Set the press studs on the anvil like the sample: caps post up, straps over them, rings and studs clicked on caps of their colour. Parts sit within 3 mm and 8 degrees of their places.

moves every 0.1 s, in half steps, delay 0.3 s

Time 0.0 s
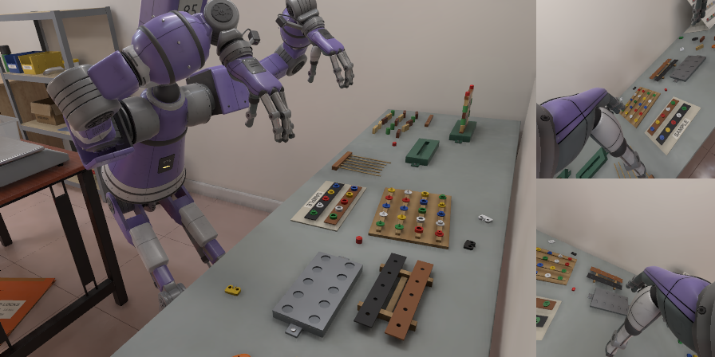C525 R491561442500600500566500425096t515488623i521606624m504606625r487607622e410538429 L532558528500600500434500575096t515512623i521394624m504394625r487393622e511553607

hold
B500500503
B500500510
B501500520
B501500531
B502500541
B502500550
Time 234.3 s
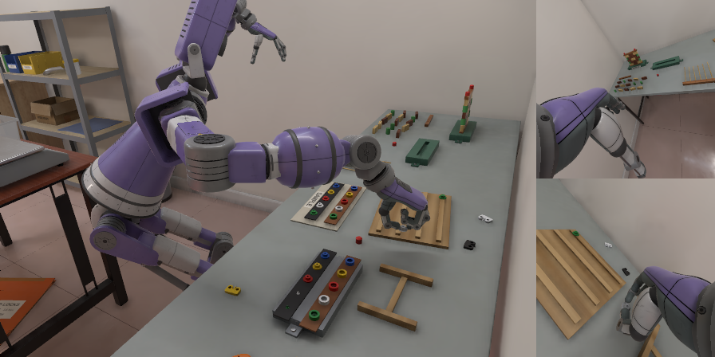C525 R557623433501600500599499488005t518532607i518560608m506544565r490542559e456572420 L492558639500600500401500487096t515512623i521394624m504394625r487393622e415553666

R404502440e406538497
R405502442
R404502440
R410502443
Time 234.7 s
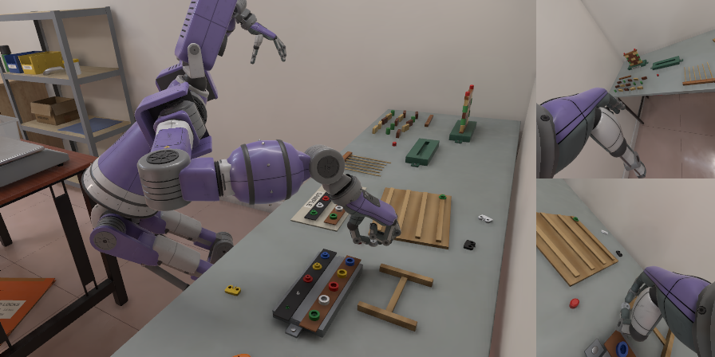C525 R538623421500600500599500488005t518532607i518560608m506544565r490542559e436578417 L492558639500600500401500487096t515512623i521394624m504394625r487393622e415553666

R413502445e426526517
R423504451e438528518
R434506460
R446510465
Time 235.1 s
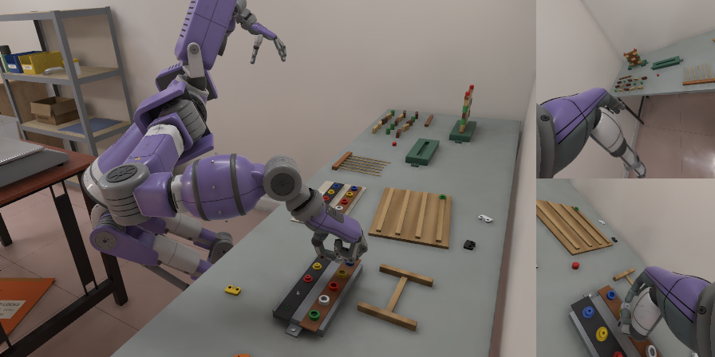C525 R519623409500600500599500488005t518532607i518560608m506544565r490542559e419584420 L492558639500600500401500487096t515512623i521394624m504394625r487393622e415553666

R456512471
R467512477
R477508486
R488504493
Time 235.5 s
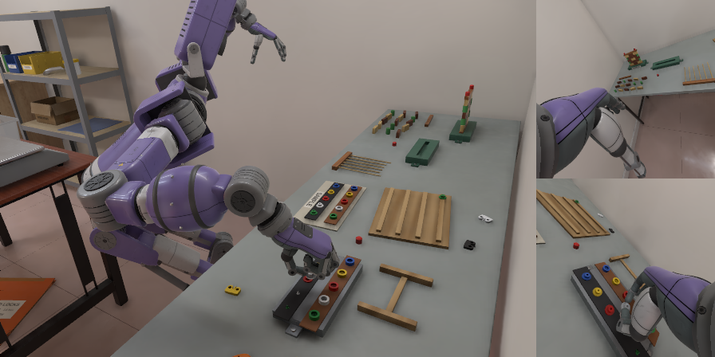C525 R507624402500600500599500488005t518532607i518560608m506544565r490542559e412586422 L492558639500600500401500487096t515512623i521394624m504394625r487393622e415553666

hold
hold
hold
hold
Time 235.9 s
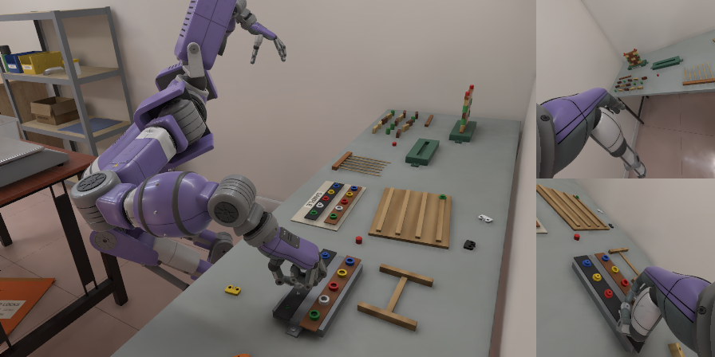C525 R501626398500600500599500488005t518532607i518560608m506544565r490542559e408587424 L492558639500600500401500487096t515512623i521394624m504394625r487393622e415553667

hold
R500506503
R500512503
R500516503
R500516500
R500512500
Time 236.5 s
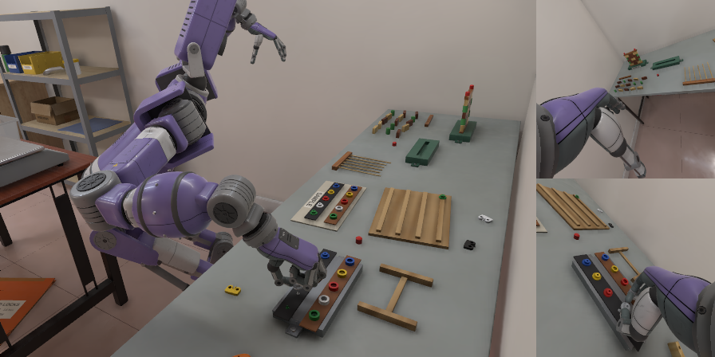C525 R501627399500600500599500488005t518532607i518560608m506544565r490542559e408587424 L492558639500600500401500487096t515512623i521394624m504394625r487393622e415553666

R500508500
hold
R500502500
hold
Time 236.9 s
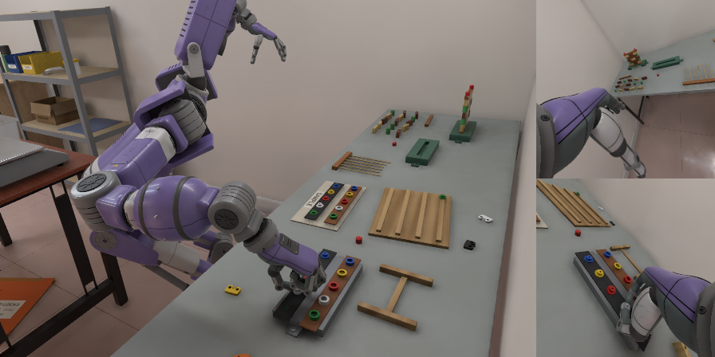C525 R501630399500600500599500488005t518532607i518560608m506544565r490542559e408587424 L492558639500600500401500487096t515512623i521394624m504394625r487393622e415553666

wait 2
Rt500502499i500498499
Rt500499500i500499500
Ri500501500
Rt500498500i500502500
Rt500497500i499504500
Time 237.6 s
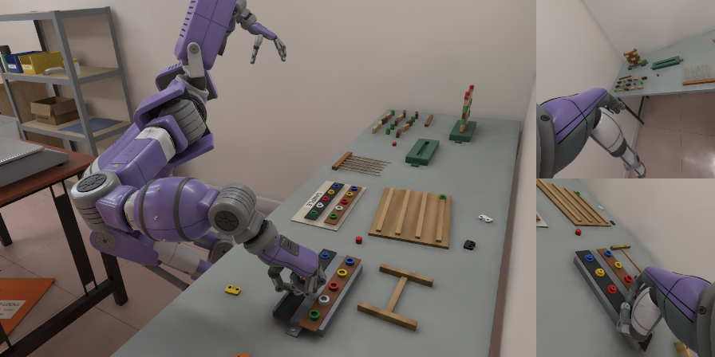C525 R501630399500600500599500488005t518532607i518560608m506544565r490542559e408588424 L492558639500600500401500487096t515512623i521394624m504394625r487393622e415553666

Rt500498500m500500504r500499504
Rm500500506r500499505
Rm500500506r500499506
Rm500500505
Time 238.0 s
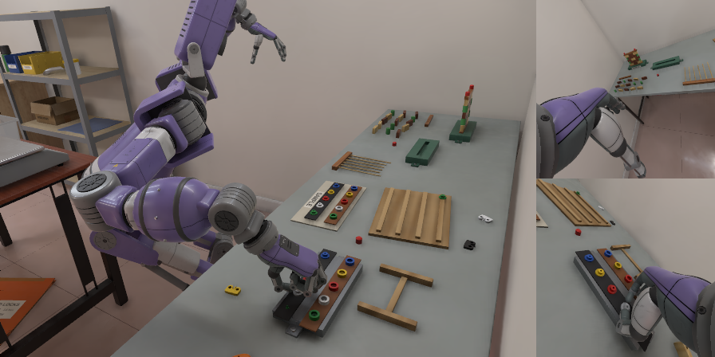C525 R501630399500600500599500488009t517529607i518563608m506544565r490541559e408588424 L492558639500600500401500487096t515512623i521394624m504394625r487393622e415553666

hold
R500494500r500500501e499506502
R502484501e503506500
R509474508t500499500i500502500
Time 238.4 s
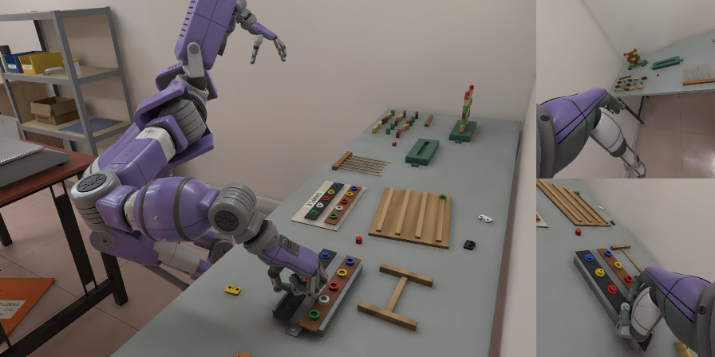C525 R501630399500600500599500488010t517529607i517564608m506543573r490540565e408588424 L492558639500600500401500487096t515512623i521394624m504394625r487393622e415553666

R525466521m500500501
R545468537
R563480553
R577492564e558482481
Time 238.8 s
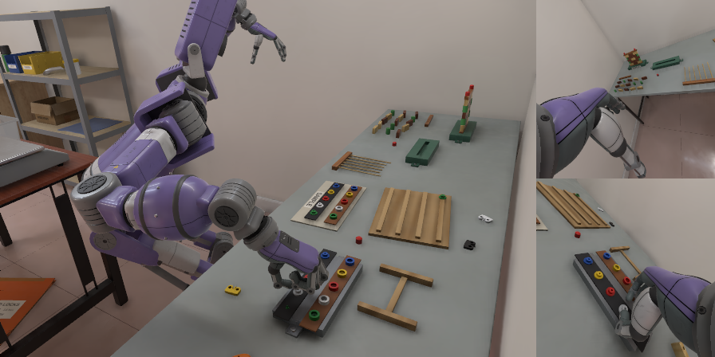C525 R502627399500600500599500488010t517529607i517565608m506543574r490540565e408588424 L492558639500600500401500487096t515512623i521394624m504394625r487393622e415553666

R583498569e568482481
R587498570e574480483
R590500573e582472486
R586500572e586472491
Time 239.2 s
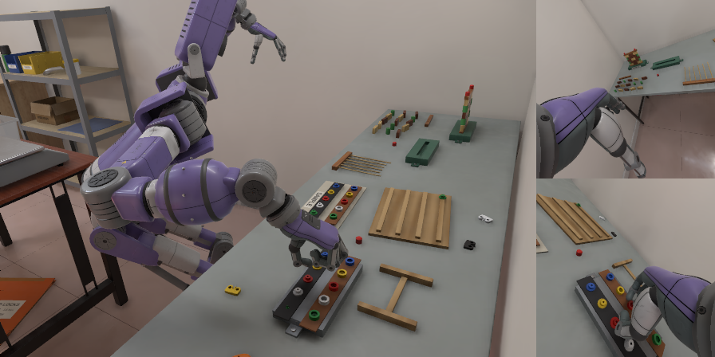C525 R516623411500600500599500488012t518528607i517566608m506543574r490540566e420583419 L492558639500600500401500487096t515512623i521394624m504394625r487393622e415553666

R586502572
R590500573
R589500572
R587498573
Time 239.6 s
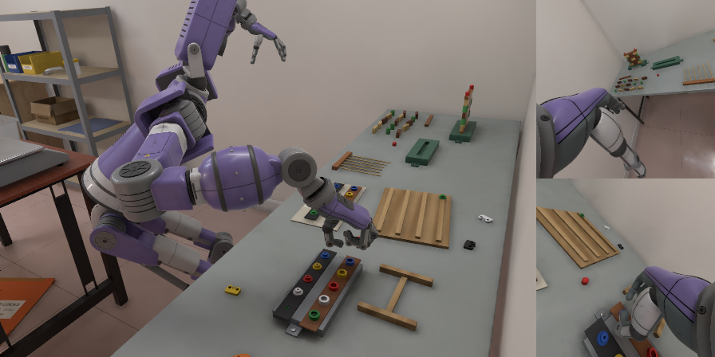C525 R534623425499600500599501488012t518528607i517566608m506543574r490540566e438577417 L492558639500600500401500487096t515512623i521394624m504394625r487393622e415553666

R587500573
R586500572e599472531
R586500572e597472540
R587498573e595474548
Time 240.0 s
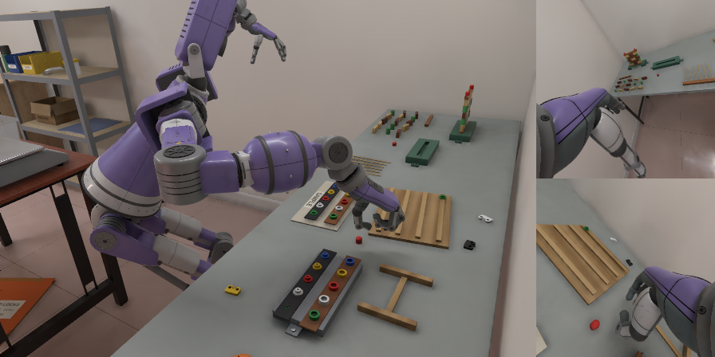C525 R552623440499600500599501488012t518528607i517566608m506543574r490540566e459571421 L492558639500600500401500487096t515512623i521394624m504394625r487393622e415553666

R587500570e594478555
R587500570
R589498572
R586500572
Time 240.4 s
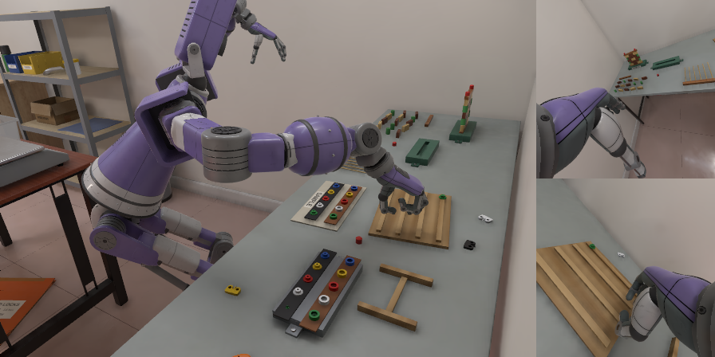C525 R570623455499600500599501488012t518528607i517566608m506543574r490540566e479566430 L492558639500600500401500487096t515512623i521394624m504394625r487393622e415553666

R583500569
R574504562
R564506554e555502577
R555510543
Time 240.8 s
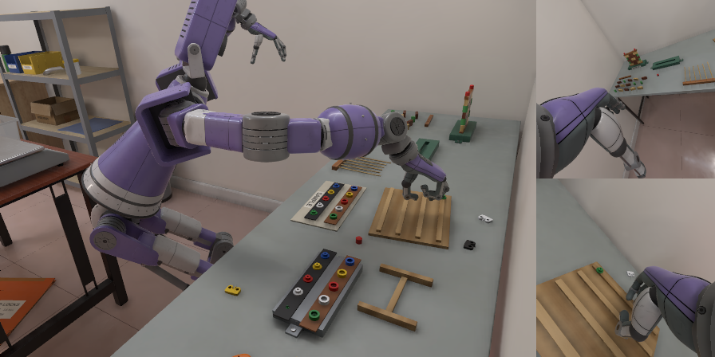C525 R587623470499600500599501488012t518528607i517566608m506543574r490540566e496565446 L492558639500600500401500487096t515512623i521394624m504394625r487393622e415553666

R543510533
R530510523
R521508518
R512504510
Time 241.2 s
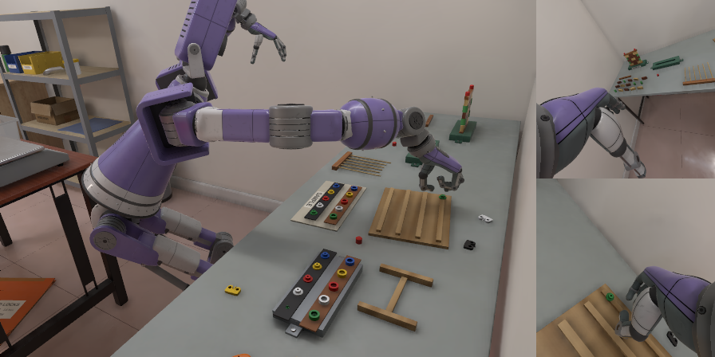C525 R600624480499600500599501488012t518528607i517566608m506543574r490540566e506567460 L492558639500600500401500487096t515512623i521394624m504394625r487393622e415553666

R505504504
hold
hold
hold
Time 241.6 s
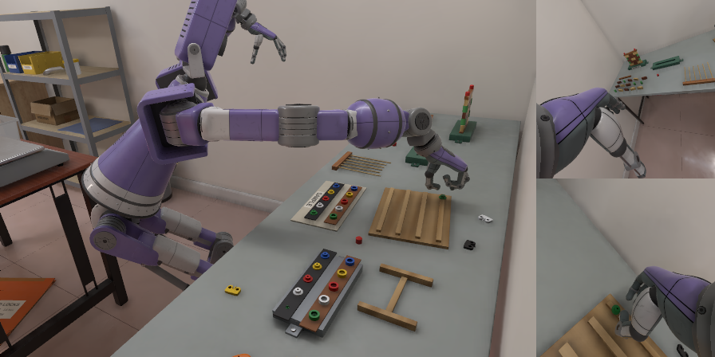C525 R604626483500600500599500488012t518528607i517566608m506543574r490540566e508568465 L492558639500600500401500487096t515512623i521394624m504394625r487393622e415553666

hold
R500506503
R501516506
R501524508
R501524506
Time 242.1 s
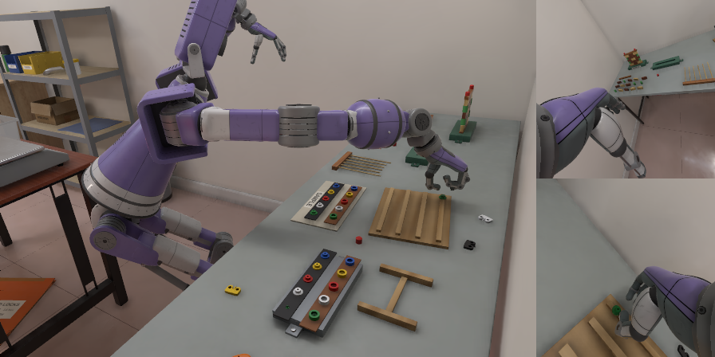C525 R604626483500600500599500488012t518528607i517566608m506543574r490540566e508569465 L492558639500600500401500487096t515512623i521394624m504394625r487393622e415553666

R500522503
R500518500
R500510500
R500504500
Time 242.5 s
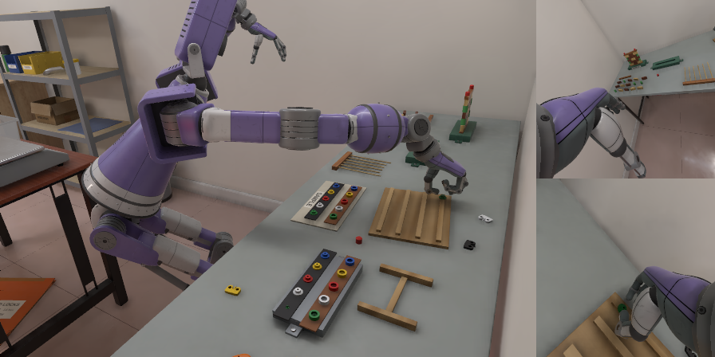C525 R604630484500600500599500488012t518528607i517566608m506543574r490540566e508570466 L492558639500600500401500487096t515512623i521394624m504394625r487393622e415553666

hold
R500502500t500503500i500497500
Rt500505500i501494500
hold
Ri501494500
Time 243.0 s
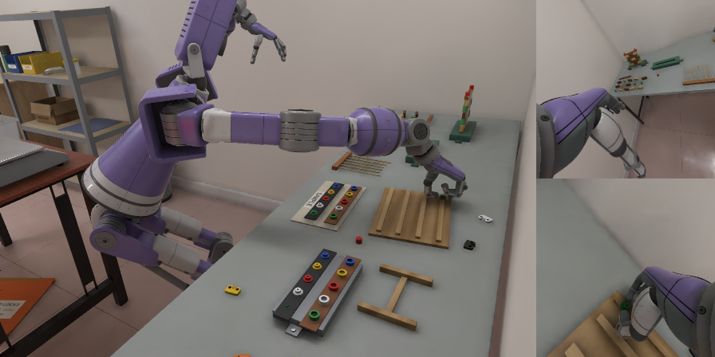C525 R604632484500600500599500488012t518528607i517566608m506543574r490540566e509572466 L492558639500600500401500487096t515512623i521394624m504394625r487393622e415553666

Ri500495500
Rt500498499i500498499
Rt500501498i500497497m500500498r500500499
Rm500500497r500500497
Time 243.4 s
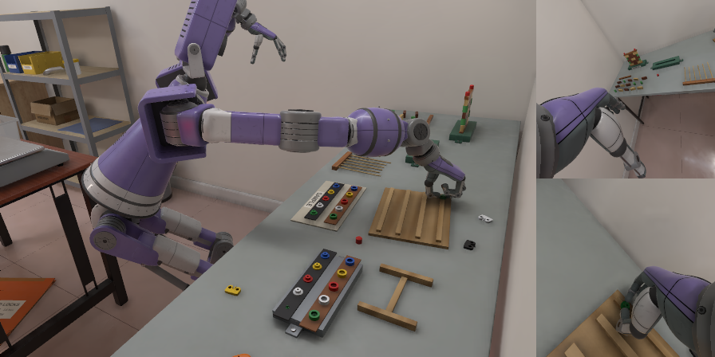C525 R604632484500600500599500488005t517532607i518560609m506543574r490540566e509572466 L492558639500600500401500487096t515512623i521394624m504394625r487393622e415553666

Rt501505498i501496498m500500497
Ri501496499m500500497r500500497
Rt500503499m500500497r500500497
Rm500500497
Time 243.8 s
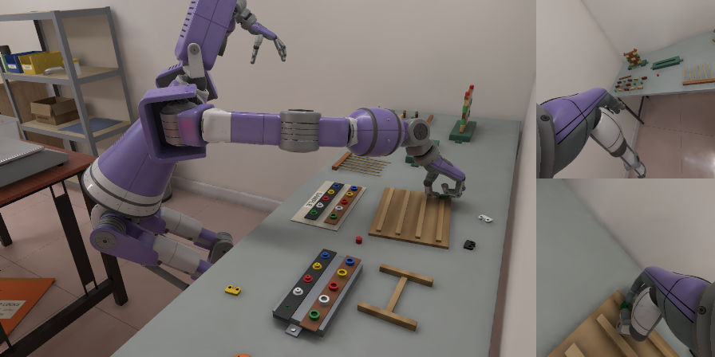C525 R604632484500600500599500488005t518531606i518560608m507543572r490540564e509572466 L492558639500600500401500487096t515512623i521394624m504394625r487393622e415553666

Rm500500497r500501497
R500498500
R500490500t500503498m500501498
R498478499
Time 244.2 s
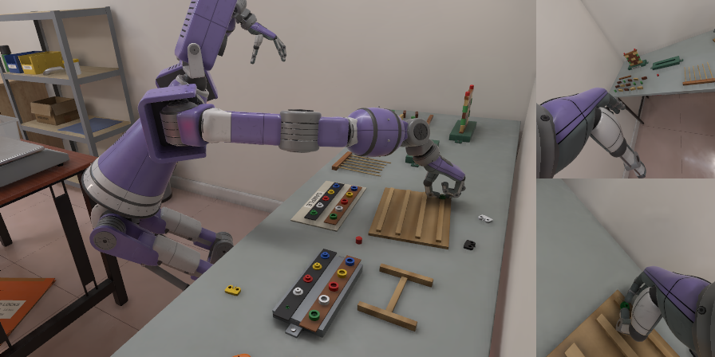C525 R604632484500600500599500488005t518532607i519560608m507543569r490540561e509572466 L492558639500600500401500487096t515512623i521394624m504394625r487393622e415553666

R489462491
R475454477
R452462457
R432476441e447470411
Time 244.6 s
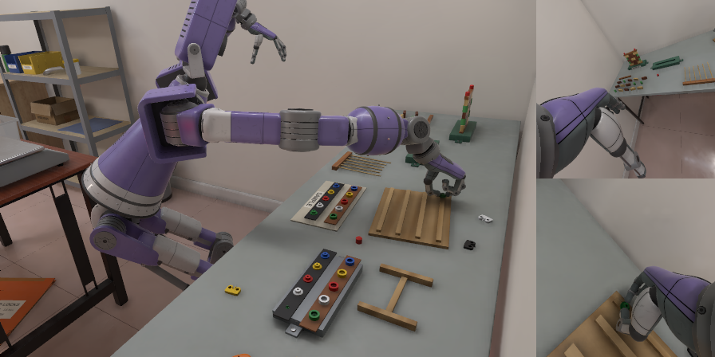C525 R604629484500600500599500488005t518532607i519560609m507544566r490541559e508570464 L492558639500600500401500487096t515512623i521394624m504394625r487393622e415553666

R420490428
R417498425
R412502424
R414500425
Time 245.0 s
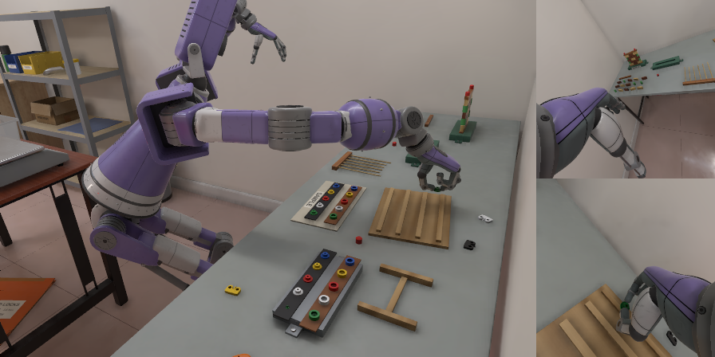C525 R593623475500600500599500488005t518532607i519560609m507544566r490541559e497564448 L492558639500600500401500487096t515512623i521394624m504394625r487393622e415553666

R412502424
R414502423
R415502424
R415500424
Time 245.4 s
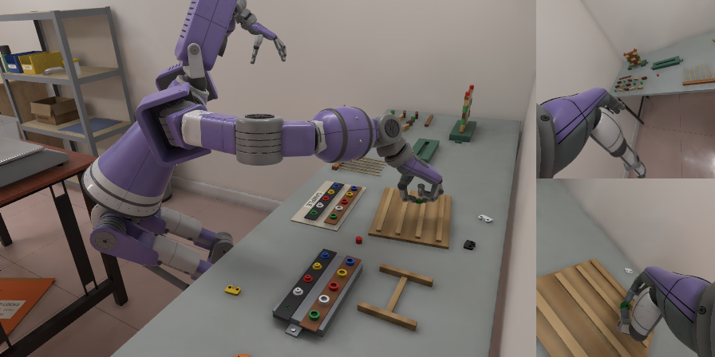C525 R578623462501600500599499488005t518532607i519560609m507544566r490541559e485565434 L492558639500600500401500487096t515512623i521394624m504394625r487393622e415553666

R414500425
R414502425
R415502424
R415502424
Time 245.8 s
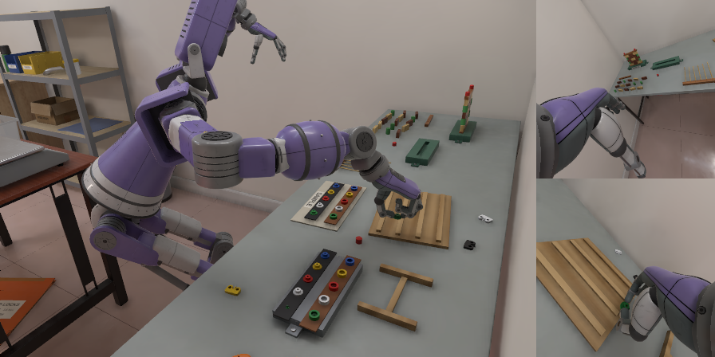C525 R558623444501600500599499488005t518532607i519560609m507544566r490541559e460571421 L492558639500600500401500487096t515512623i521394624m504394625r487393622e415553666

R415500424e406536494
R415502427
R414502425
R412502424
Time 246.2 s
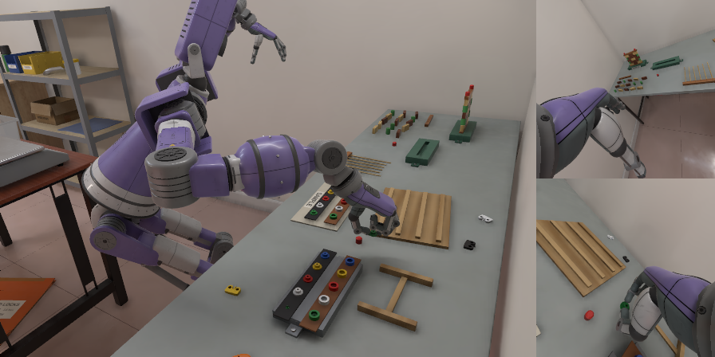C525 R540623428500600500599500488005t518532607i519560609m507544566r490541559e440576417 L492558639500600500401500487096t515512623i521394624m504394625r487393622e415553666

R417500425e426530514
R417502425
R421502429
R424504432
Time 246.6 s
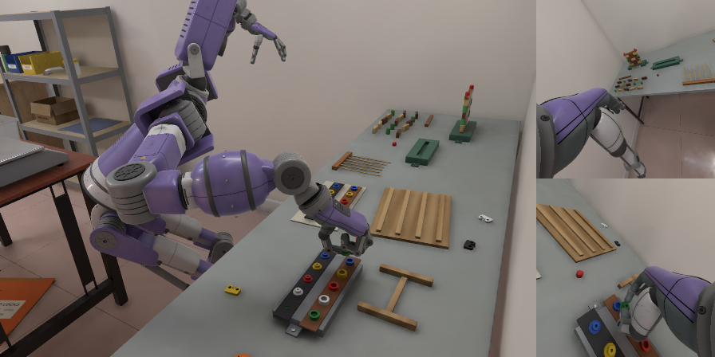C525 R525623415500600500599500488005t518532607i519560609m507544566r490541559e426581418 L492558639500600500401500487096t515512623i521394624m504394625r487393622e415553666

R431504439e459516515
R441508448
R452510457
R463512466
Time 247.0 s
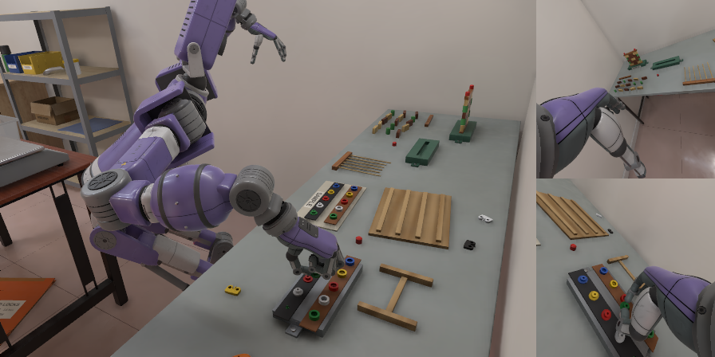C525 R507624399500600500599500488005t518532607i519560609m507544566r490541559e412587422 L492558639500600500401500487096t515512623i521394624m504394625r487393622e415553666

R474510478
R483508486
hold
hold
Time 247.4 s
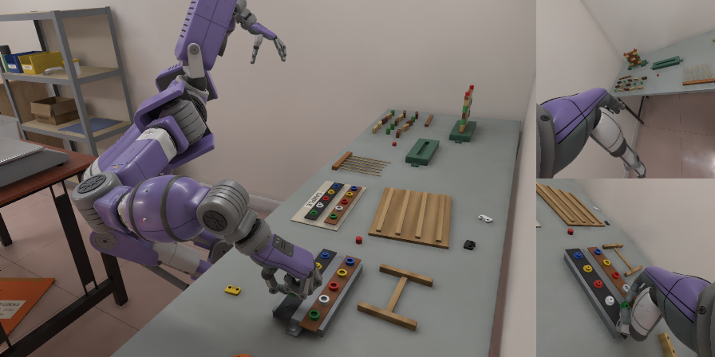C525 R498625391500600500599500488005t518532607i519560609m507544566r490541559e408588424 L492558639500600500401500487096t515512623i521394624m504394625r487393622e415553666

hold
hold
hold
R500504500
R501510498
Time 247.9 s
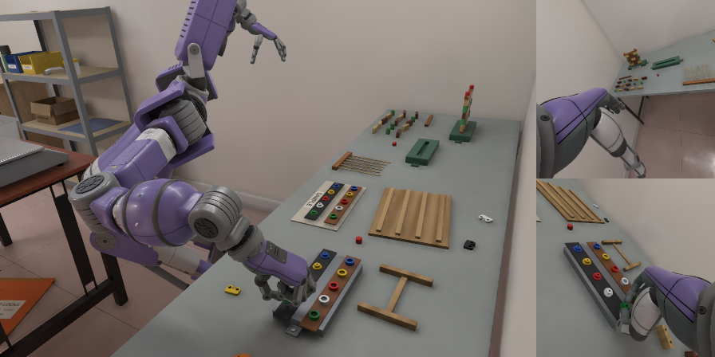C525 R496626389500600500599500488005t518532607i519560609m507544566r490541559e407588424 L492558639500600500401500487096t515512623i521394624m504394625r487393622e415553666

R500514500
R500516500
R500514500
R500510500
hold
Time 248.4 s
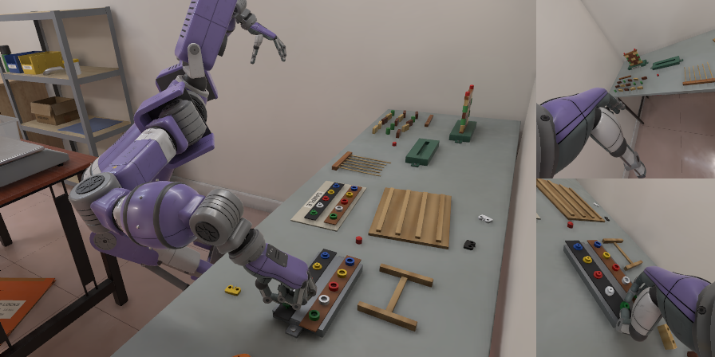C525 R496629389500600500599500488005t518532607i519560609m507544566r490541559e407589424 L492558639500600500401500487096t515512623i521394624m504394625r487393622e415553666

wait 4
Rt499501499i500497499
Rt499500500i500499500
Rt500499500i500501500
Rt500498500i500502500
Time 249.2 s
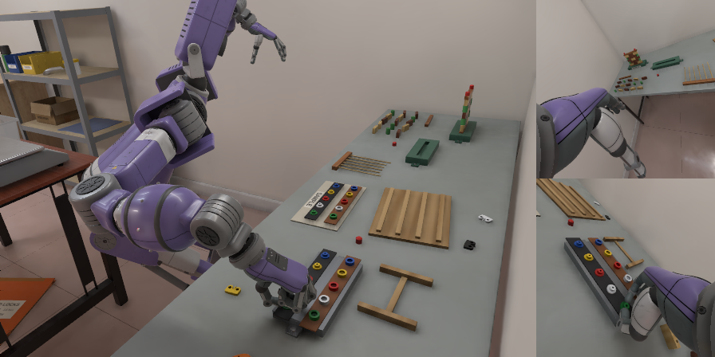C525 R496630389500600500599500488005t518532607i518560609m507544566r490541559e407589425 L492558639500600500401500487096t515512623i521394624m504394625r487393622e415553666

Rt501497500i500503500
Rt500498500i499505500m500499503r500499503
Ri499503499m500499505r500499505
Rm500500506r500499506
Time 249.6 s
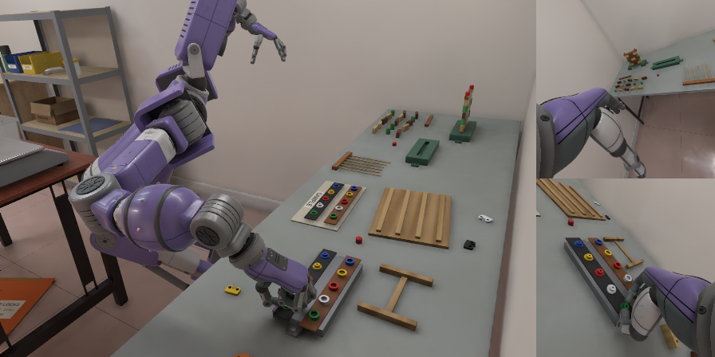C525 R496630389500600500599500488007t518531607i518561609m507544566r490541559e407589425 L492558639500600500401500487096t515512623i521394624m504394625r487393622e415553666

Rm500500505
hold
R500496500r500500501
R500490500
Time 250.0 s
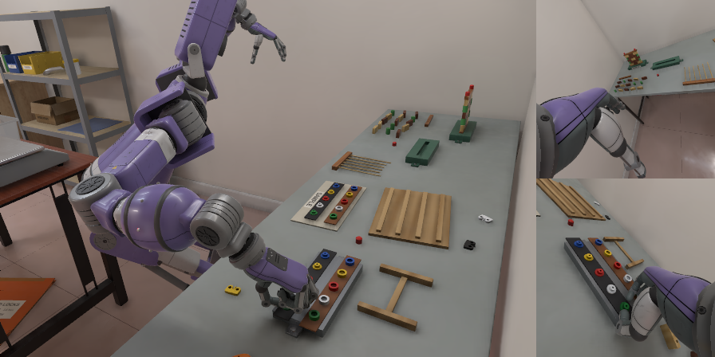C525 R496630389500600500599500488010t518529607i517565608m507544572r490540564e407589425 L492558639500600500401500487096t515512623i521394624m504394625r487393622e415553666

R500480497e503502500
R500470497
R499462494t500505500i501495500
R499466494
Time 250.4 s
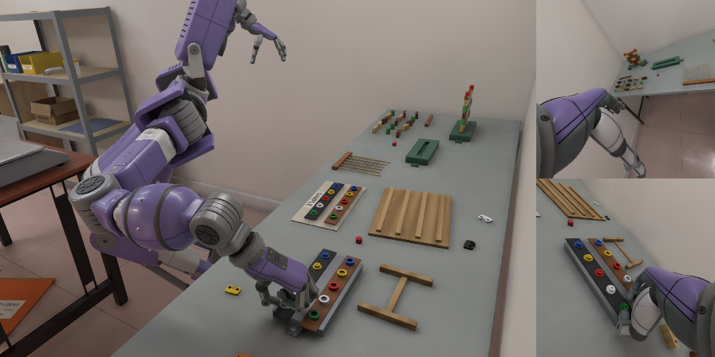C525 R496629389500600500599500488010t518529607i517565608m507543574r490540565e407589425 L492558639500600500401500487096t515512623i521394624m504394625r487393622e415553666

R499474492i501495500
R499482492t500502500i501495500
R499490494i500495500
Rt500502500i500495500
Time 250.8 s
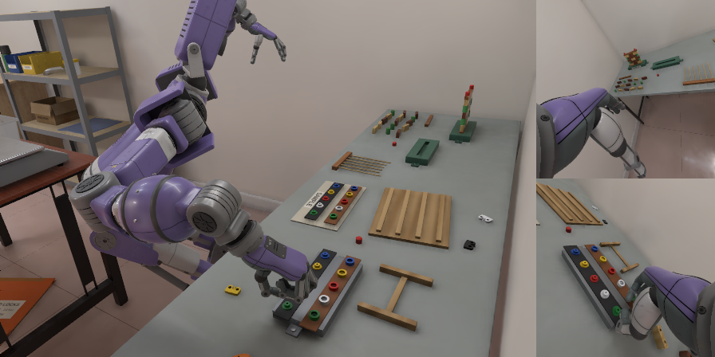C525 R496623388500600500599500488005t518532607i518561608m507543574r490540565e408588424 L492558639500600500401500487096t515512623i521394624m504394625r487393622e415553666

Rt500503500i500495500
Ri501495500
Rt500503499
Rt500503499i500498499
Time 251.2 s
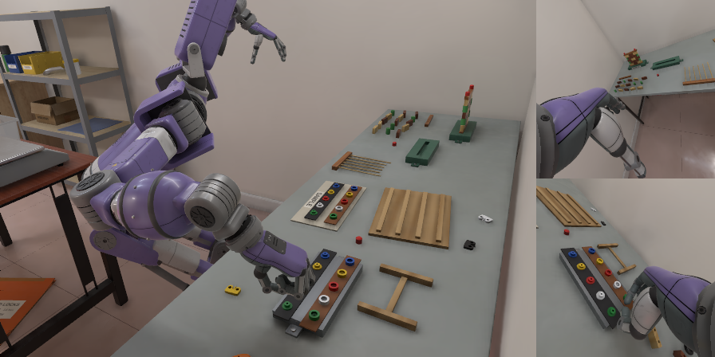C525 R496620387500600500599500488000t518535607i519555608m507543574r490540565e409587423 L492558639500600500401500487096t515512623i521394624m504394625r487393622e415553666

Rt500504499
Rt500504500
Rt500504500
R500502503t500501499i500498499
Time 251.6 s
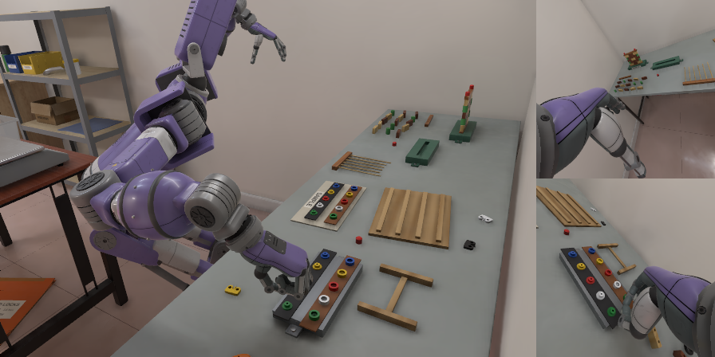C525 R496620387500600500599500488000t518538606i519551608m507543574r490540565e409587423 L492558639500600500401500487096t515512623i521394624m504394625r487393622e415553666

R501506506t500501498i500496498m500500498r500501498
R501514508i501496498m500500497r500500497
R502524510m500500497
R502530510m500500497r500500497
R502528507i500498499m500500497e496514505
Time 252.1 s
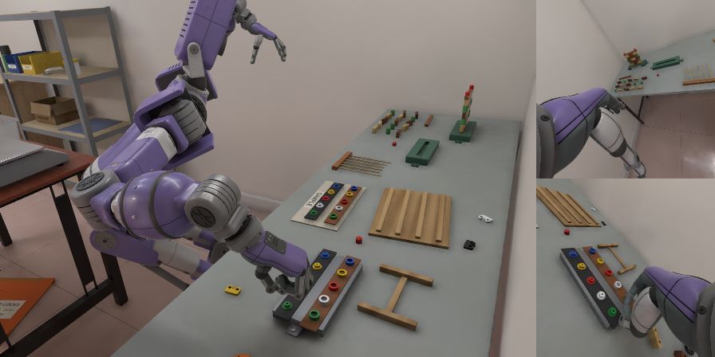C525 R496621388500600500599500488000t517539606i519551608m507543573r490541564e408587424 L492558639500600500401500487096t515512623i521394624m504394625r487393622e415553666

R500524503
R500522500r500501499
R500524500
R500530500
